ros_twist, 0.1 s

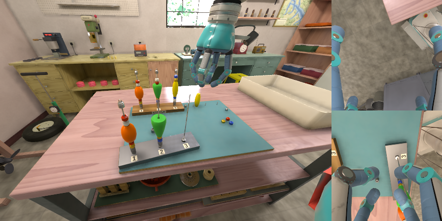R 352 -302 232, 2 6 -100, -36 93 5, 32, tips 0 -22 123, 22 0 123, 0 23 123, -23 0 123. L 476 258 403, 0 0 -100, 0 -100 0, 126, tips 0 73 123, 73 0 123, 0 -73 123, -73 0 123. Base. Head -32 34. Camera 151 -47 340, 70 -43 -57, -52 -85 0

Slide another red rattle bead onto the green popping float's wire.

right_twist: {linear: {x: -0.015, y: -0.213, z: -0.090}, angular: {x: 0.13, y: -0.03, z: 0.09}}
right_gripper: {position: 0.027}
right_thumb: {thumb_x: 0.000, thumb_y: 0.000, thumb_z: 0.000}
right_index: {index_x: -0.009, index_y: 0.000, index_z: 0.001}
right_middle: {middle_x: 0.000, middle_y: -0.010, middle_z: 0.001}
right_ring: {ring_x: 0.000, ring_y: 0.000, ring_z: 0.000}
left_twist: {linear: {x: 0.000, y: 0.000, z: 0.000}, angular: {x: 0.00, y: 0.00, z: 0.00}}
left_gripper: {position: 0.126}
left_thumb: {thumb_x: 0.000, thumb_y: 0.000, thumb_z: 0.000}
left_index: {index_x: 0.000, index_y: 0.000, index_z: 0.000}
left_middle: {middle_x: 0.000, middle_y: 0.000, middle_z: 0.000}
left_ring: {ring_x: 0.000, ring_y: 0.000, ring_z: 0.000}
cmd_vel: {linear: {x: 0.000, y: 0.000}, angular: {z: 0.00}}
head: {pan: 0.00, tilt: 0.00}
